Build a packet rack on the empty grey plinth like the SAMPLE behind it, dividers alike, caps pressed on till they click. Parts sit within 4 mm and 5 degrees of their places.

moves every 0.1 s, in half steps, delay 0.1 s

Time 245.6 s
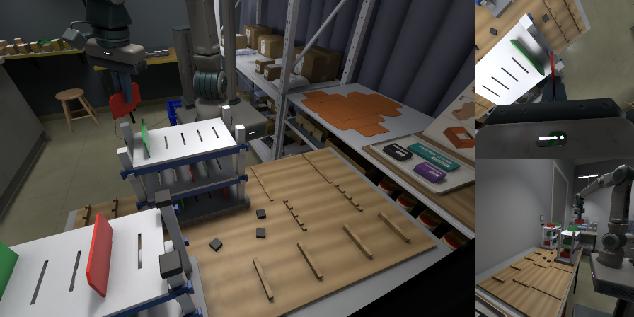C539 R438558379485599503402485512003e471486459

R635516497507458490500
R632534496507464490500
R623548495507466490500
R599558498507464492500
R570560499506466494500
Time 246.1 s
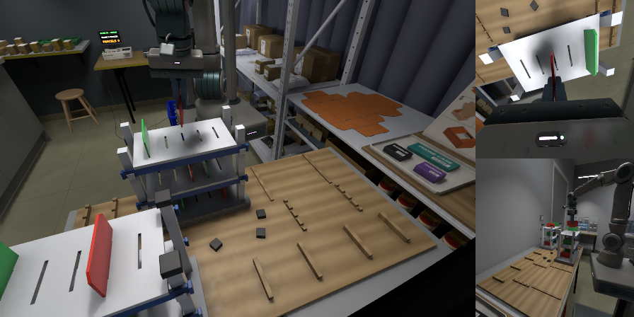C539 R467565378490599505402492481003e473486460

R536550499503476497500
R513538498
R500520500
hold
hold
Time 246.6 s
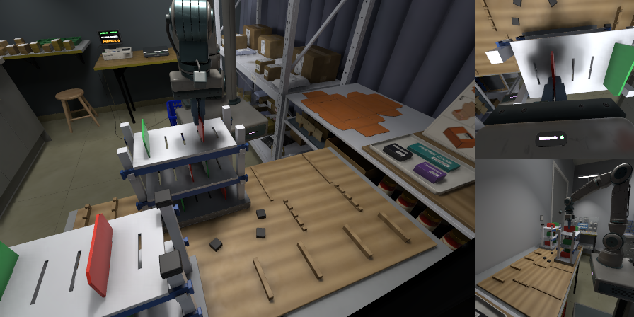C539 R473575378491599506406494467003e473487456

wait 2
R498500499500498500500
R498504499
R496506499
R496506501
R497506501
